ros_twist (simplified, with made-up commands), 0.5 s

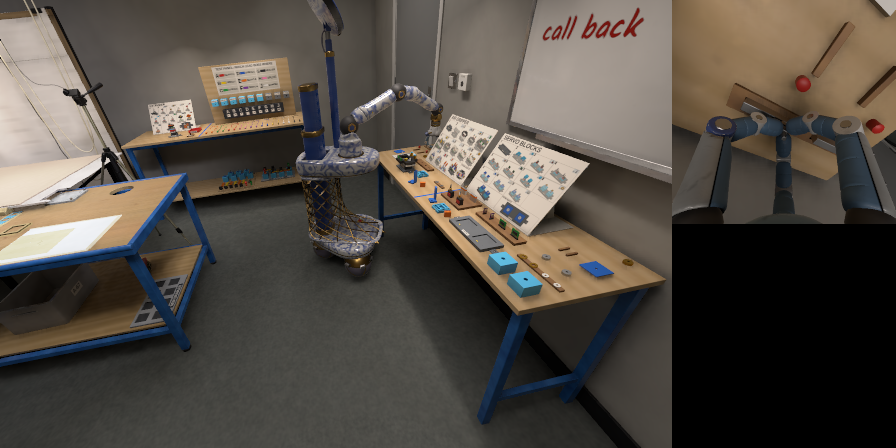R 562 337 743, 0 1 -100, -41 91 1, 6, tips 0 -10 133, 10 6 133, -11 6 133. Base. Camera 429 -1674 1392, -25 81 -53, 97 24 -9

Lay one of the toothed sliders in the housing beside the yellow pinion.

twist: {linear: {x: -0.058, y: -0.084, z: 0.130}, angular: {x: 0.00, y: 0.00, z: 0.00}}
gripper: {position: 0.000}
thumb: {thumb_x: 0.000, thumb_y: 0.002, thumb_z: 0.000}
index: {index_x: -0.005, index_y: -0.001, index_z: -0.004}
middle: {middle_x: 0.003, middle_y: -0.001, middle_z: -0.001}
cmd_vel: {linear: {x: 0.000, y: 0.000}, angular: {z: 0.000}}
